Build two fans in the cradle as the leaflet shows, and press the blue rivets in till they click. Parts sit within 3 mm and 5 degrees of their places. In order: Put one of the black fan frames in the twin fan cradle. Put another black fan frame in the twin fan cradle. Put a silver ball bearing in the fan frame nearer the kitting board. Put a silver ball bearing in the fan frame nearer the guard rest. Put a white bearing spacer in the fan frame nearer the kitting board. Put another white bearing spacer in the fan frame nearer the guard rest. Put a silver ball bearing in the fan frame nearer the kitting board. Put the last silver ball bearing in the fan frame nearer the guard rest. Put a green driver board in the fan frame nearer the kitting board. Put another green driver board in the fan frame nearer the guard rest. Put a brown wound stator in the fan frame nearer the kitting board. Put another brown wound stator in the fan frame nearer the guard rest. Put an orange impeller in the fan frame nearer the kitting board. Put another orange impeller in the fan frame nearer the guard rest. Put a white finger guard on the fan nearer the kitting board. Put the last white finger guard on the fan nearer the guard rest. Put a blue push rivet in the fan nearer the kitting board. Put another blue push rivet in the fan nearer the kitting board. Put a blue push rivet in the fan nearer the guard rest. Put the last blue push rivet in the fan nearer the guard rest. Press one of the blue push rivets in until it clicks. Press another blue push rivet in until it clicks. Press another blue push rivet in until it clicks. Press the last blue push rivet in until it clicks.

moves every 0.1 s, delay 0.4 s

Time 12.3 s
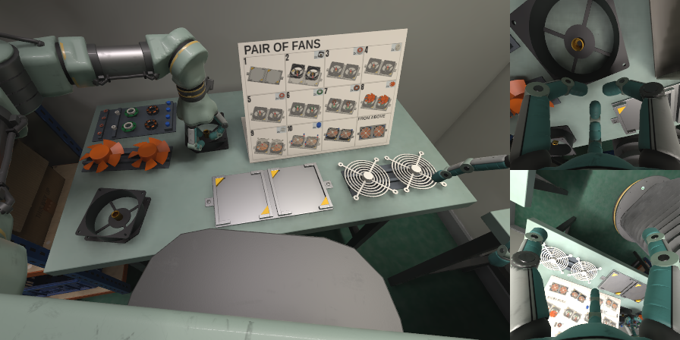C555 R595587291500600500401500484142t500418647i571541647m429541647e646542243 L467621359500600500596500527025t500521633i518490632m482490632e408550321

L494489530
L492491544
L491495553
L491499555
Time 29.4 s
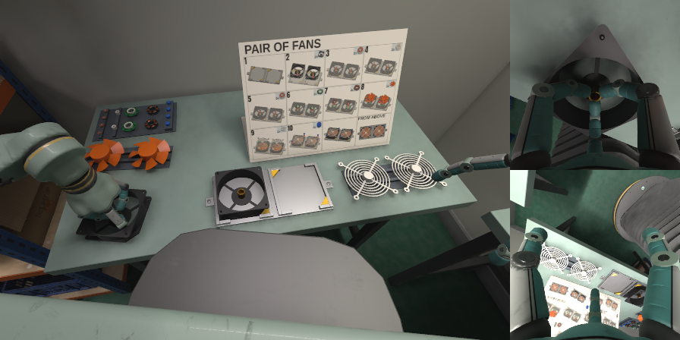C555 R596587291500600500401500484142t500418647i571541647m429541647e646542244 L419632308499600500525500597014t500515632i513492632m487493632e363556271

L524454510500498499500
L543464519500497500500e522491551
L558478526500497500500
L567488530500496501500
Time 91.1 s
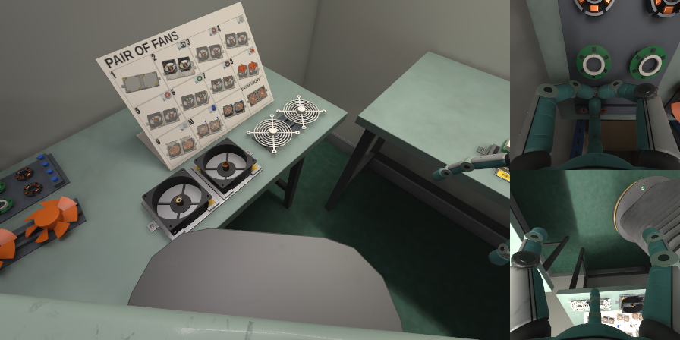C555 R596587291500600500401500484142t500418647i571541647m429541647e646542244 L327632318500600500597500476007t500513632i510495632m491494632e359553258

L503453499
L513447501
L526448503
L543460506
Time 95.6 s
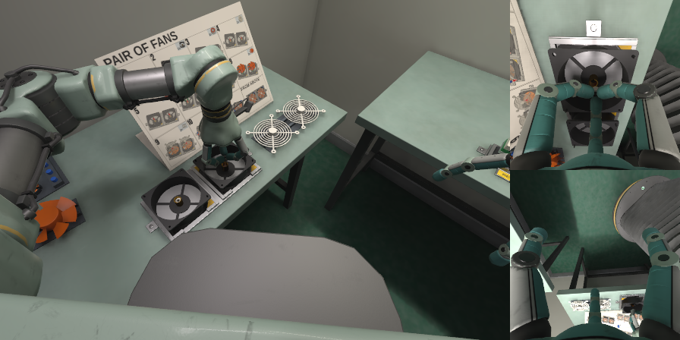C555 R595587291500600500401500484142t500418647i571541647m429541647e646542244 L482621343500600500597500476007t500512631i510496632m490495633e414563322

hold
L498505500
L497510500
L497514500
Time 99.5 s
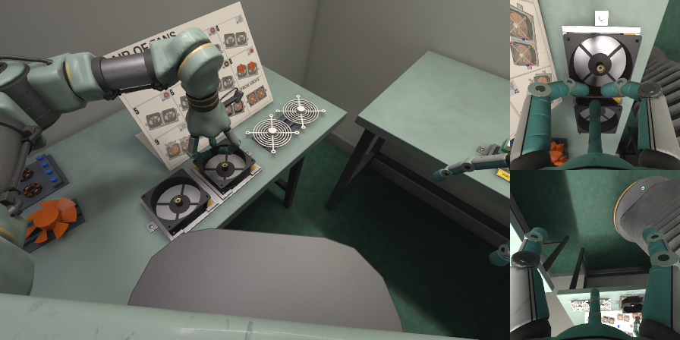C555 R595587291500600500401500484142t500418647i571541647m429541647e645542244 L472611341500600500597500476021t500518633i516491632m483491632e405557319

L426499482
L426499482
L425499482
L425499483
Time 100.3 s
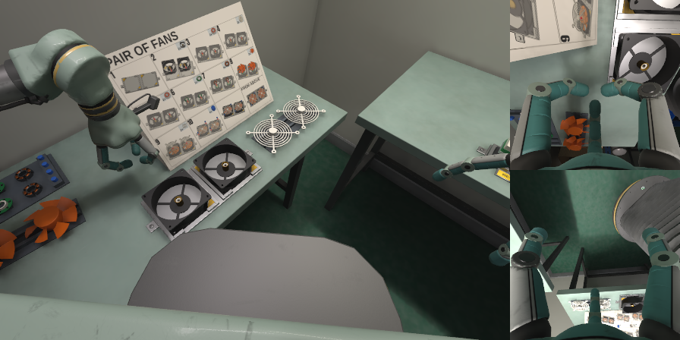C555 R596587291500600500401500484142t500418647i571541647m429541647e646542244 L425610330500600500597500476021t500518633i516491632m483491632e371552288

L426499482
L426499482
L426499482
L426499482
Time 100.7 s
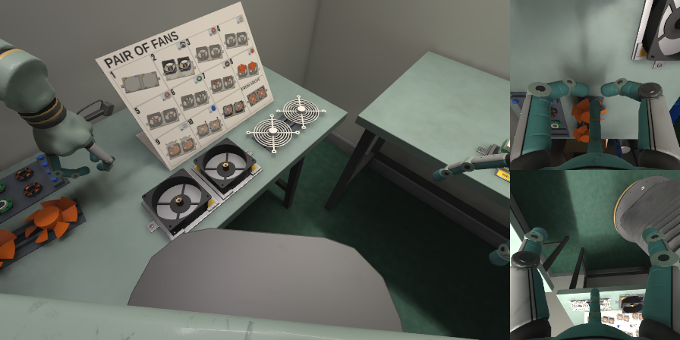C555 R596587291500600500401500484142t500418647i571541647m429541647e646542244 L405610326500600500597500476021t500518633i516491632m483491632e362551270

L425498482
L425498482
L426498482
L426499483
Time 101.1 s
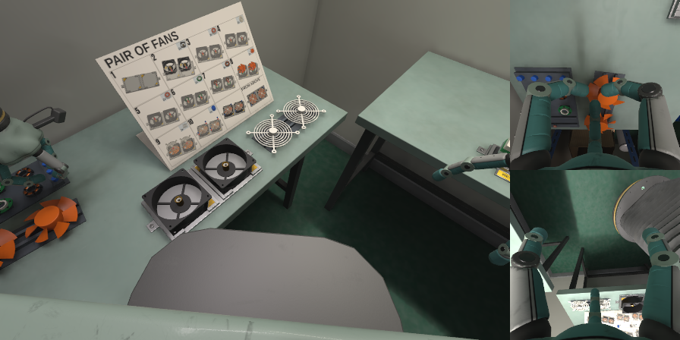C555 R596587291500600500401500484142t500418647i571541647m429541647e646542244 L383610321501600500597499476021t500518633i516491632m483491632e358550255

L426499482
L426499483
L427500483
L428505483
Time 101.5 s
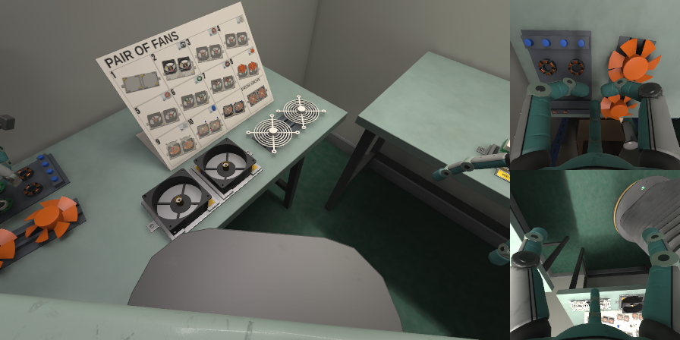C555 R596587291500600500401500484142t500418647i571541647m429541647e646542244 L360610316501600500597499476021t500518633i516491632m483491632e357549246

L432513483
L447526486
L464537491
L481539494
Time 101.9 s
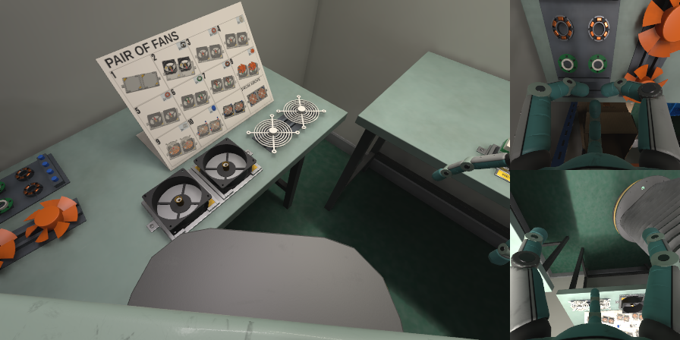C555 R596587291500600500401500484142t500418647i571541647m429541647e646542244 L337611311501600500597499476021t500518633i516491632m483491632e357548244

L492533497
L498521498
hold
hold
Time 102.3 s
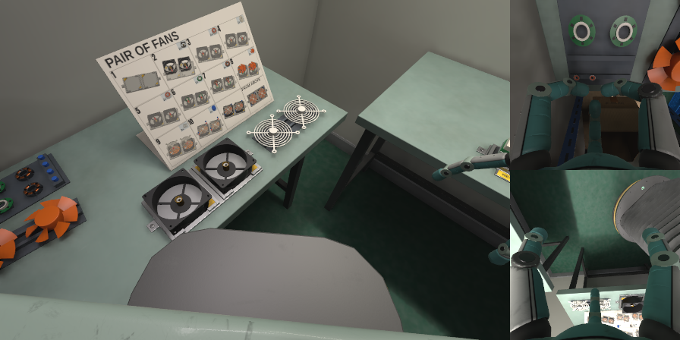C555 R596587291500600500401500484142t500418647i571541647m429541647e646542244 L323622308501600500597499476021t500518633i516491632m483490632e357550247

hold
hold
hold
hold
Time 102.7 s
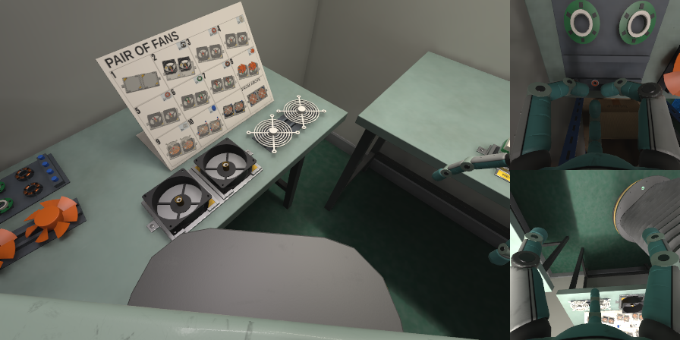C555 R596587291500600500401500484142t500418647i571541647m429541647e646542244 L323626308500600500597500476021t500518633i516491632m483491632e357550249

L502498499
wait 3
L502503500
L502509500
L502514500
L501515499
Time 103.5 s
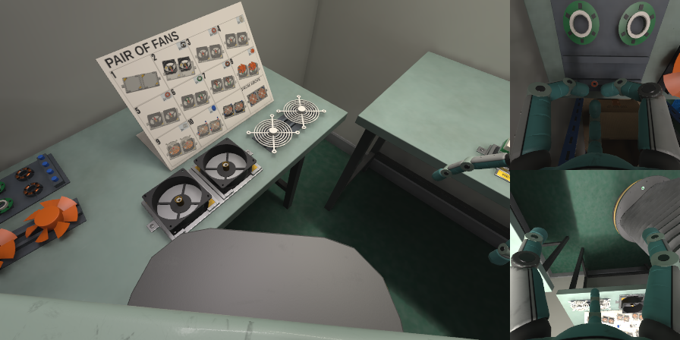C555 R596587291500600500401500484142t500418647i571541647m429541647e646542244 L323626308500600500597500476021t500518633i516491632m483491632e357550248

L501514499
L500510499
L501506499
hold
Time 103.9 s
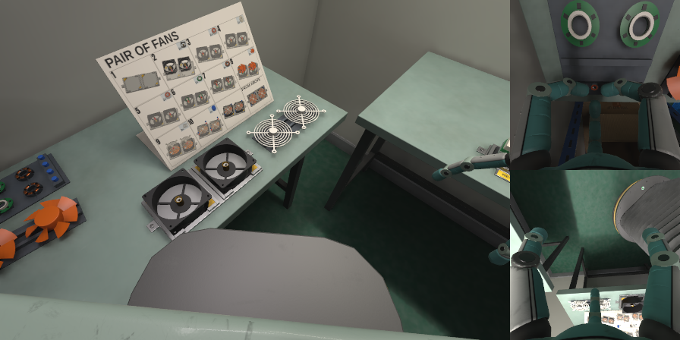C555 R596587291500600500401500484142t500418647i571541647m429541647e646542244 L323630308500600500597500476021t500518633i516491632m483491632e357551249

L501500499
hold
hold
Lt500496500i497502500m503502500
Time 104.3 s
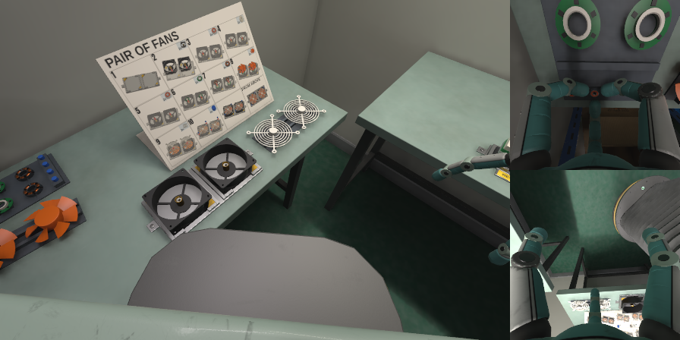C555 R596587291500600500401500484142t500418647i571541647m429541647e646542244 L323633308500600500597500476021t500518633i516491632m483491632e357552250

Lt500495500i496502500m504502500
Lt500495500m504502500
Lt500496500i496502500m504502500
Lt500496500i496502500m504502500
Lt500496500i496502500m504503500
Lt500501500i499500500m501500500
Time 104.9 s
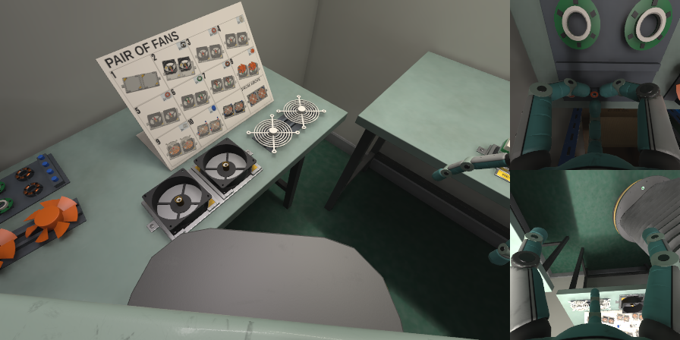C555 R596587291500600500401500484142t500418647i571541647m429541647e646542244 L323633308500600500597500476015t500514633i514492632m486492633e357552250

Lt500498498i497502497m503502497
Li496503496m505503496
Lt500496498i495503497
hold
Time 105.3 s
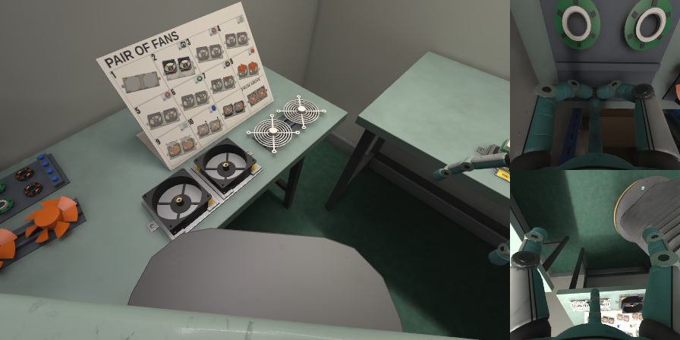C555 R596587291500600500401500484142t500418647i571541647m429541647e646542244 L323633308500600500597500476008t500511633i511494633m489494633e357552250

Lt500496498i494503497m505503497
Lt500495497i494504496m506503496
Li493504495m507503496
Li492505495m508504495
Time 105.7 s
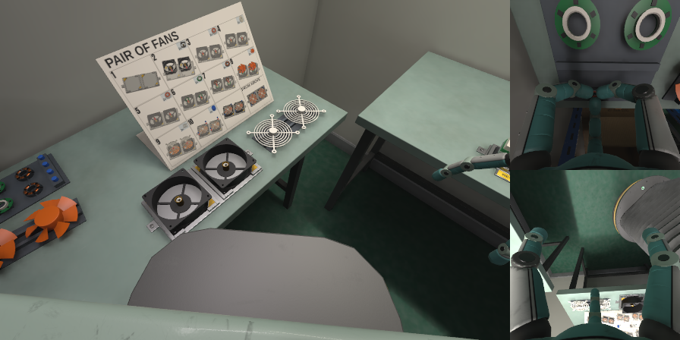C555 R596587291500600500401500484142t500418647i571541647m429541647e646542244 L323632308500600500597500476007t500511632i511494632m490494632e357552250

Lt500494496i492505494m508505494
hold
L500498499
L500497499
L500494499
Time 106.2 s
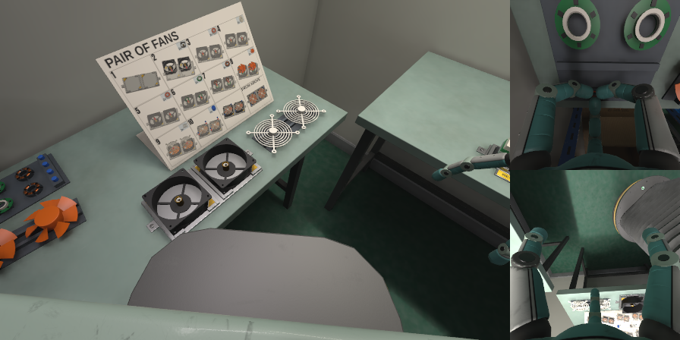C555 R596587291500600500401500484142t500418647i571541647m429541647e646542244 L323632308500600500597500476007t500511632i510494632m490494632e357552250

L501486499
L502477499
L508465500i491506493m509504494
L517457500
Re500500502 L536461501e498495479
L554471502e498497478
L568484503
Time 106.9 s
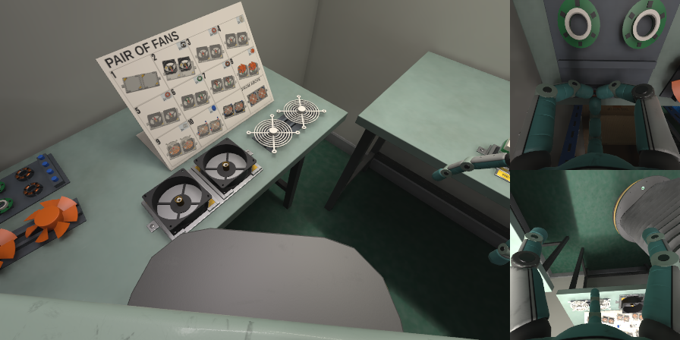C555 R596587291500600500401500484142t500418647i571541647m429541647e646542244 L324629308500600500597500476007t500511632i510494632m490494632e357550249

L575492504
L577496503
L578498504
L578499503
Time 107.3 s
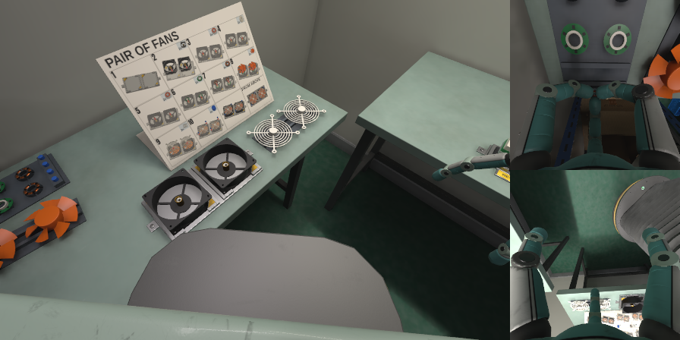C555 R596586291500600500401500484142t500418647i571541647m429541647e646542244 L337617309500600500597500476007t500511632i511494632m490494632e357549242

L578499503
L578498503
L578498503
L578499504
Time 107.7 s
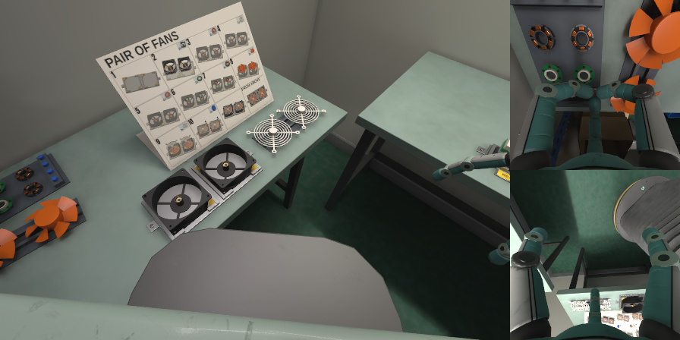C555 R596587291500600500401500484142t500418647i571541647m429541647e646542244 L357617310499600500597501476007t500511632i511494632m490494632e357548241

L578499504
L578499504
L577499503e510507552
L577499503e515506559
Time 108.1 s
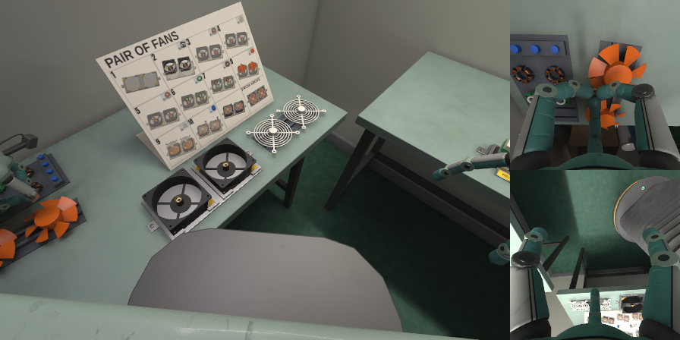C555 R596587291500600500401500484142t500418647i571541647m429541647e646542244 L380617312500600500597500476007t500511632i511494632m490494632e357549247

L577498503
L577498504
L577498503
L577499503
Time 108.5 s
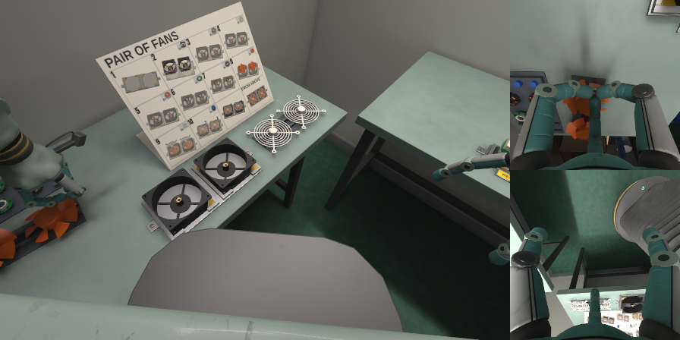C555 R596587291500600500401500484142t500418647i571541647m429541647e646542244 L404617313500600500597500476007t500511632i511494632m490494632e360552262

L577500503
L573502503
L566505502
L550510502
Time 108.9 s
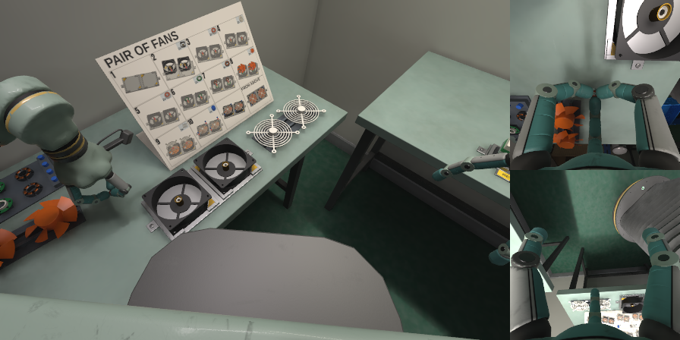C555 R596587291500600500401500484142t500418647i571541647m429541647e646542244 L430617315500600500597500476007t500511632i511494632m490494632e368554283

L533514501
L517512500
L507508499
hold
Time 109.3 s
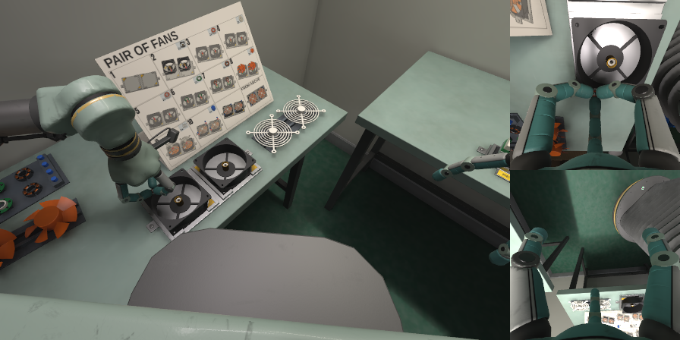C555 R595587291500600500401500484142t500418647i571541647m429541647e646542244 L451618316500600500597500476007t500511632i511494632m490494632e382558302

hold
hold
hold
hold
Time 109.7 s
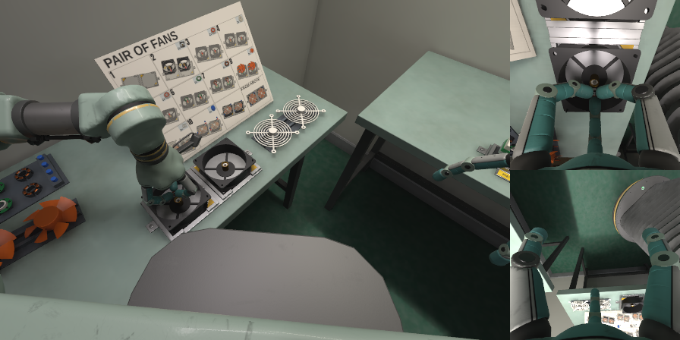C555 R595587291500600500401500484142t500418647i571541647m429541647e646542244 L455621316500600500597500476007t500511632i511494632m490494632e386560305

hold
L498499499
hold
L498500499
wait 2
L499505499
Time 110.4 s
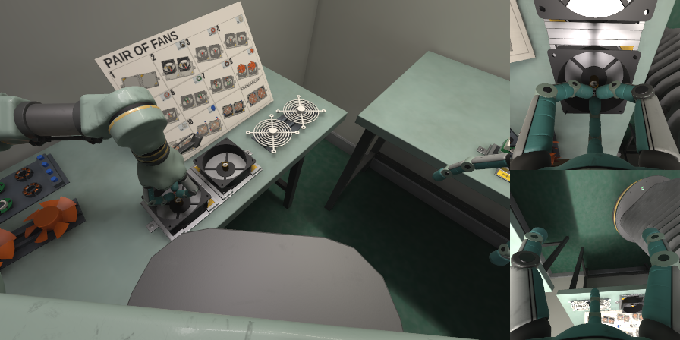C555 R595587291500600500401500484142t500418647i571541647m429541647e646542244 L455622316500600500597500476007t500511632i511494632m490494632e386560305

L498510498
L498514498
L499513498
L499510499
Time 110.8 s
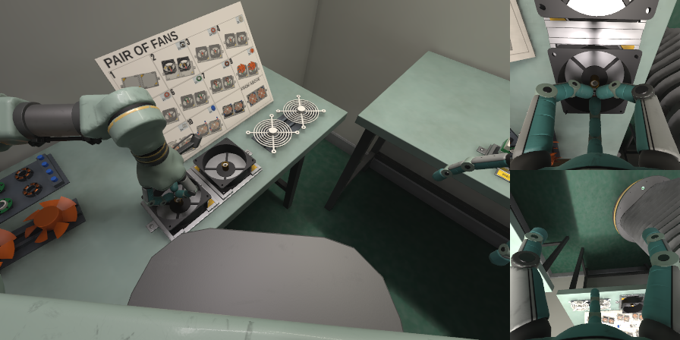C555 R595587291500600500401500484142t500418647i571541647m429541647e646542244 L455622316500600500597500476007t500511632i511494632m490494632e386561305

L500508499
L500506499
L500504499
hold
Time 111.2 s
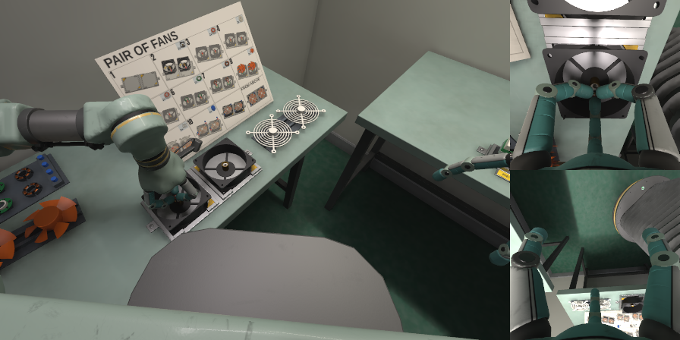C555 R595587291500600500401500484142t500418647i571541647m429541647e646542244 L455626316500600500597500476007t500511632i511494632m490494632e386563304

hold
hold
Lt500495497i493505495m506503497
Lt500498499i498502498m502501499
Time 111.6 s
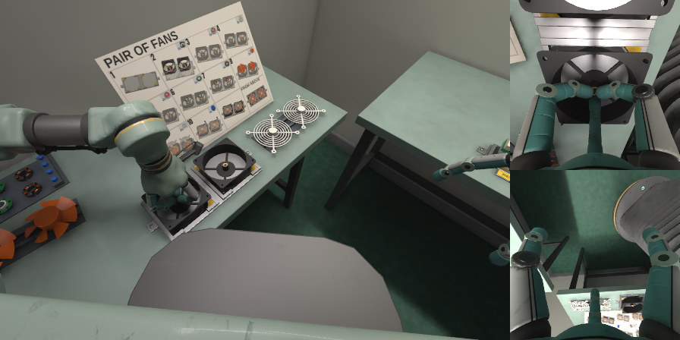C555 R595587291500600500401500484142t500418647i571541647m429541647e646542244 L455628316500600500597500476007t500511632i511494632m490494632e386564304

Lt500501500i501500500m499500500
Lt500502500i502499500m498499500
Lt500504500i503498500m496498500
Lt500505500i504497500m495497500
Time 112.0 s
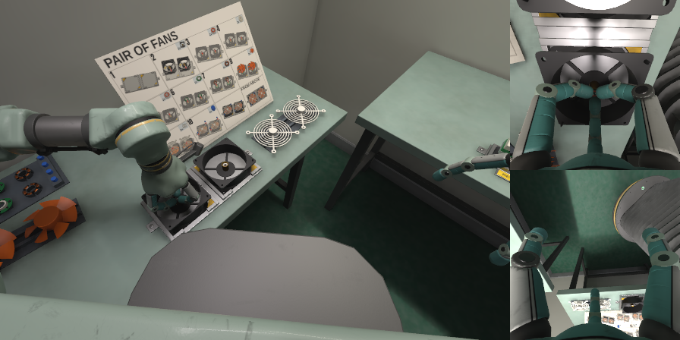C555 R595587291500600500401500484142t500418647i571541647m429541647e646542244 L455628316500600500597500476007t500511632i511494632m490494632e386564304

Lt500507500i505497500m495497500
Lt500506500m497498500
Lt500503500i502499500
hold
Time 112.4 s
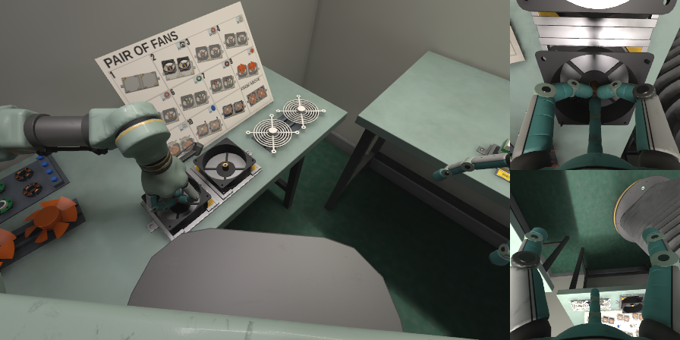C555 R595587291500600500401500484142t500418647i571541647m429541647e646542244 L455628316500600500597500476012t500513632i512493632m488493632e386564304

hold
Lt500499500
hold
hold
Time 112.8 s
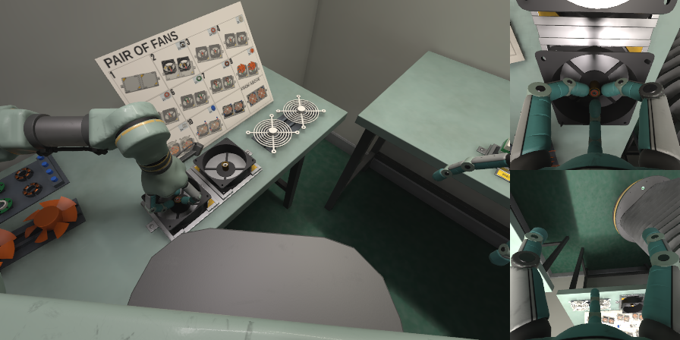C555 R595587291500600500401500484142t500418647i571541647m429541647e646542244 L455628316500600500597500476021t500518632i516491632m484491632e386564304

L499491499
L497482499
L488472499
L475468499
L457473498
L441481498
L431490497
L427495497
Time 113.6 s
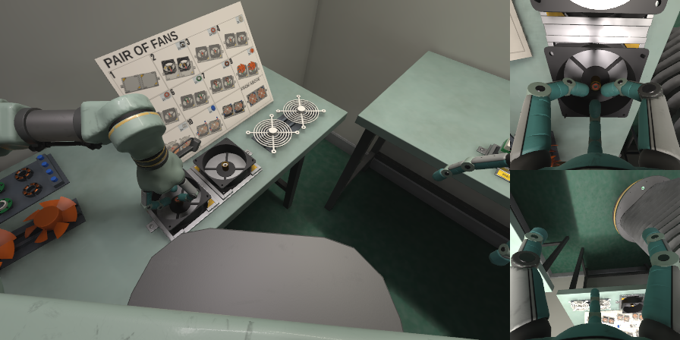C555 R595587291500600500401500484142t500418647i571541647m429541647e646542244 L452622316500600500597500476021t500518632i516491632m484491632e383560302

L426498498
L426499498
L426499498
L425499498
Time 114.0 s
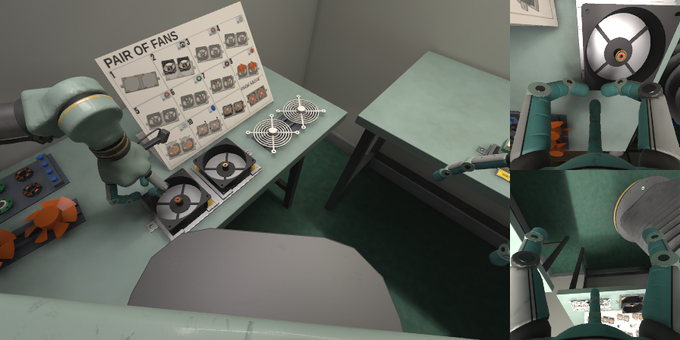C555 R596587291500600500401500484142t500418647i571541647m429541647e646542244 L434618316500600500597500476021t500518632i516491632m484491632e370555286

L425499497
L425499497
L426499497
L426498498
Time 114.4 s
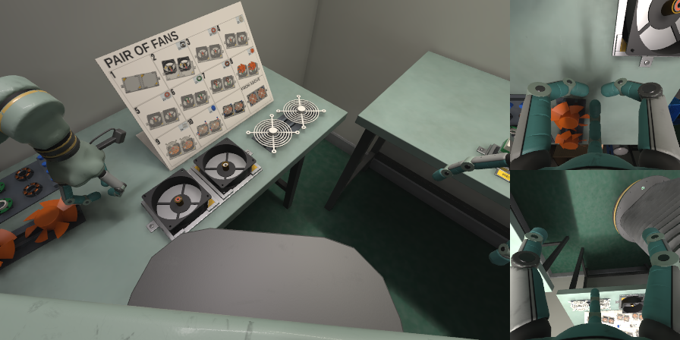C555 R596587291500600500401500484142t500418647i571541647m429541647e646542244 L412618316500600500597499476021t500518632i516491632m484491632e361552267

L426498498
L426499497
L426499497
L426499497
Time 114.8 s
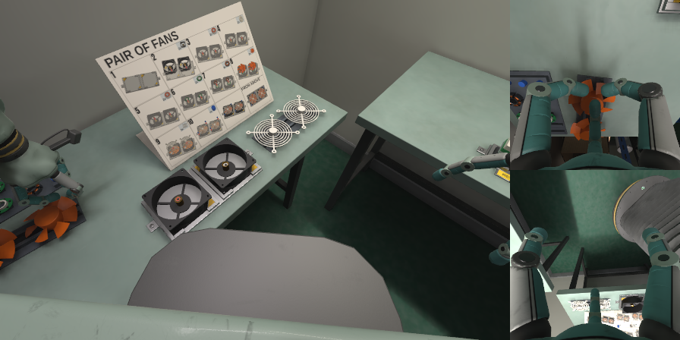C555 R596586291500600500401500484142t500418647i571541647m429541647e646542244 L389618315501600500597499476021t500518632i516491632m484491632e358550252

L427498498
L426498497
L427498498
L426499498
